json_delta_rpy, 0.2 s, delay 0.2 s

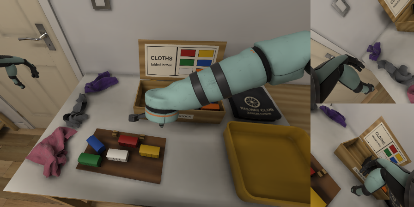R 476 18 146, -1 -6 -100, 100 0 -1, 43, tips 13 11 105, 17 67 105, 3 67 106. L 539 509 242, -1 0 -100, -100 7 1, 50, tips 13 -8 105, 18 -70 106, 4 -70 105. Base. Head 5 38. Camera 159 10 563, 68 7 -73, 9 -100 -1

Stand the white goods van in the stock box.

{"right": {"position": {"x": -20.9, "y": 31.0, "z": -0.7}, "rotation": {"roll": 0.6, "pitch": 0.1, "yaw": -0.5}}}
